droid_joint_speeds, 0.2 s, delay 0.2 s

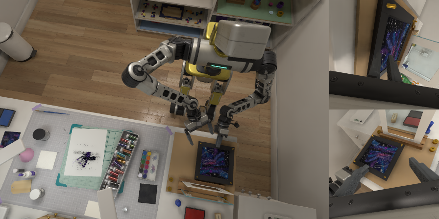R joints 118 31 -125 129 36 -42 -88, 435 -11 206, 59 47 -65, 62 -78 0, 110. L joints 5 27 -46 124 -21 -73 -35, 428 119 47, 82 1 -57, 57 0 82, 15. Torso joints 379. Base. Camera 617 -184 1145, -30 -4 -95, -18 98 1

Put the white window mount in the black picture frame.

[0.00, 0.00, 0.00, 0.00, 0.00, 0.00, 0.00, 0.00, 0.05, 0.00, -0.09, 0.08, -0.15, -0.15, -0.14, 0.87, 0.000, 0.000, 0.000, 0.00]
